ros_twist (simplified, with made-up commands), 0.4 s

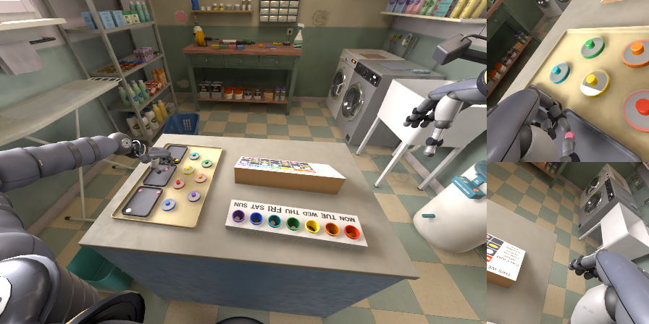R 568 -221 339, 0 0 -100, 100 0 0, 96, tips 15 -12 123, 21 106 124, 4 106 125, -13 107 122, -28 104 102. L 529 524 16, 0 0 -100, -96 27 0, 2, tips 17 -34 106, 19 -57 107, 7 -44 66, -10 -42 59, -21 -40 54. Base. Head 20 42. Camera 129 29 556, 70 25 -67, 34 -94 0

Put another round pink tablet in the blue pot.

right_twist: {linear: {x: 0.000, y: 0.000, z: 0.000}, angular: {x: 0.00, y: 0.00, z: 0.00}}
right_gripper: {position: 0.096}
right_thumb: {thumb_x: 0.000, thumb_y: 0.000, thumb_z: 0.000}
right_index: {index_x: 0.000, index_y: 0.000, index_z: 0.000}
right_middle: {middle_x: 0.000, middle_y: 0.000, middle_z: 0.000}
right_ring: {ring_x: 0.000, ring_y: 0.000, ring_z: 0.000}
right_little: {little_x: 0.000, little_y: 0.000, little_z: 0.000}
left_twist: {linear: {x: -0.015, y: -0.084, z: 0.113}, angular: {x: 0.00, y: 0.00, z: 0.12}}
left_gripper: {position: 0.000}
left_thumb: {thumb_x: 0.002, thumb_y: -0.008, thumb_z: -0.001}
left_index: {index_x: -0.001, index_y: 0.002, index_z: -0.001}
left_middle: {middle_x: 0.000, middle_y: -0.002, middle_z: -0.005}
left_ring: {ring_x: -0.002, ring_y: -0.005, ring_z: -0.009}
left_little: {little_x: -0.001, little_y: -0.003, little_z: -0.005}
cmd_vel: {linear: {x: 0.000, y: 0.000}, angular: {z: 0.000}}
head: {pan: 0.00, tilt: 0.00}
